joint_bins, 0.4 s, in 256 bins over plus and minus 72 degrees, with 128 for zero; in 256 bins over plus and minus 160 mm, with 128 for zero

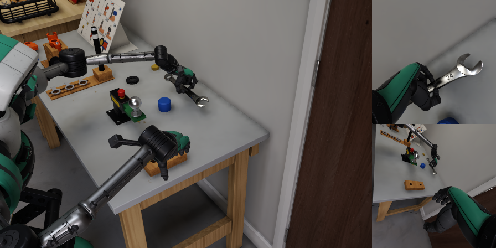R joints -50 119 80 101 128 -60 -35, 540 -149 250, 4 13 -99, 34 93 14, 66, tips 15 6 125, 21 88 126, 4 88 126, -12 88 121, -27 87 109. L joints 90 57 -74 63 60 -58 38, 693 484 54, -2 -2 -100, -89 -45 3, 9, tips 18 -29 109, 18 -61 107, 6 -45 63, -10 -43 56, -22 -41 51. Torso joints 129. Base. Camera 483 -895 946, 11 79 -61, 98 -18 -4

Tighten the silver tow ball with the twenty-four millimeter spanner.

128 128 128 128 128 128 128 176 128 128 128 128 128 128 128 128 128 128 128 128 128 128 128 128 129 133 127 145 127 94 0 128 127 128 128 128 128 128 128 128 128 128 128 128 127 128 128 128 128 128
